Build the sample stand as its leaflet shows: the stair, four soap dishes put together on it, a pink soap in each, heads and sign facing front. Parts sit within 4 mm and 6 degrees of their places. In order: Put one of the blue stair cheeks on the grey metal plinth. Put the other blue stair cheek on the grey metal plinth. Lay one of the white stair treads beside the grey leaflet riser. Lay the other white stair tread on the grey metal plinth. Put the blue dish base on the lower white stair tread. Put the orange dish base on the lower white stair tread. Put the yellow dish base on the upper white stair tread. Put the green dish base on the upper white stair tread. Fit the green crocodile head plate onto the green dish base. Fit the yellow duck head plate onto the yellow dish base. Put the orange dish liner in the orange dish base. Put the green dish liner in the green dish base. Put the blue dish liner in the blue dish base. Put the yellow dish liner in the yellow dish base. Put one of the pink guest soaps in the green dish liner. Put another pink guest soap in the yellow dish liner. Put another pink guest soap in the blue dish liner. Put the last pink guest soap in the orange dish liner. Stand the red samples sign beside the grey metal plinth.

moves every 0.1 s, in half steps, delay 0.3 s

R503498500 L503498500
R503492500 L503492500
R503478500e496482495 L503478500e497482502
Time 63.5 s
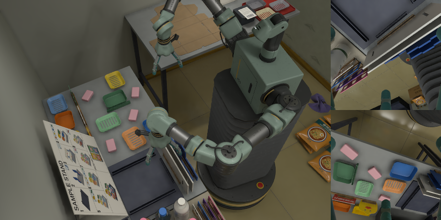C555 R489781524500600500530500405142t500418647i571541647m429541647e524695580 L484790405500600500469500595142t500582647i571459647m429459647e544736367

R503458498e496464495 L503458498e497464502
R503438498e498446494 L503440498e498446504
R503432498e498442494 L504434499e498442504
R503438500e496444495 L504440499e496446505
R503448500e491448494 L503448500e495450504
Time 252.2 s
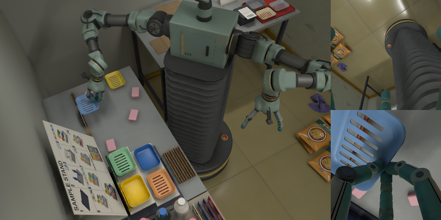C555 R401815494477596487586527544000t500489647i506504646m495504646e396753569 L587758421501600500408501461142t500582647i571459647m429459647e649721443

R639452389
R638456388
R635462387e537454284
R633470384e553444295
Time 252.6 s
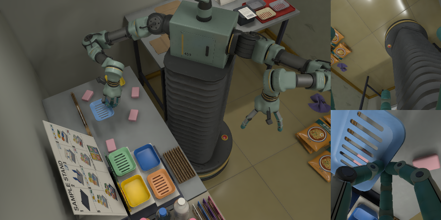C555 R421809479477596487586526544000t500489647i506504646m495504646e397766549 L587758421501600500408501461142t500582647i571459647m429459647e649721443

R629478382e571446308
R628488381
R619498385
R608512391
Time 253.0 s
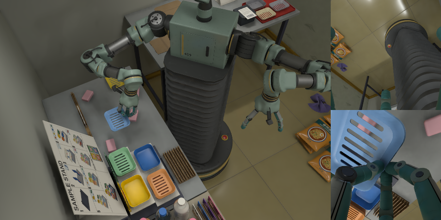C555 R446803458476596487585527545000t500489647i506504646m495504646e404758506 L587758421501600500408501461142t500582647i571459647m429459647e649721443

R592524403e596528405
R578534414498500501500e593548427
R563546427
R550556437
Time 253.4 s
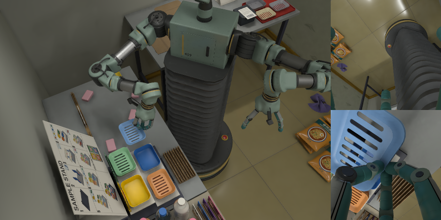C555 R464804439476596488585527544000t500489647i506504646m495504646e420757484 L587758421501600500408501461142t500582647i571459647m429459647e650721443

R540566450
R528574464
R517572477
R510562487e538570514
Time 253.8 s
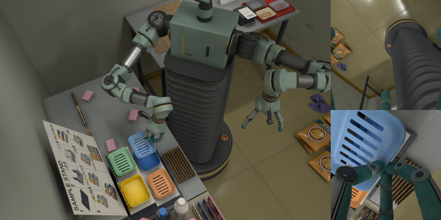C555 R473812429475596488585528544000t500489647i506504646m495504646e430763477 L587758421501600500408501460142t500582647i571459647m429459647e650721443

R505544494
R503524500
hold
hold
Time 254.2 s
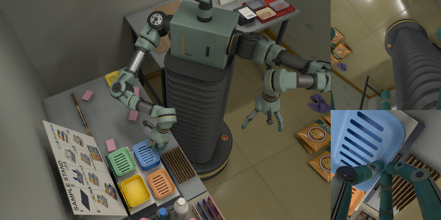C555 R477823424475596488585528544000t500489647i506504646m495504646e438775477 L587758421501600500408501461142t500582647i571459647m429459647e649721443

hold
hold
hold
R498498504
R496498505
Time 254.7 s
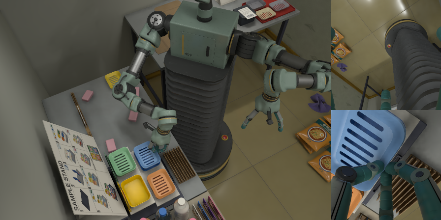C555 R477825424475596487585528544000t500489647i506504646m495504646e440779479 L587758421501600500408501461142t500582647i571459647m429459647e649721443

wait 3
R498504501502502493500
R497512500506502491500
R494518499506502491500
R496520501
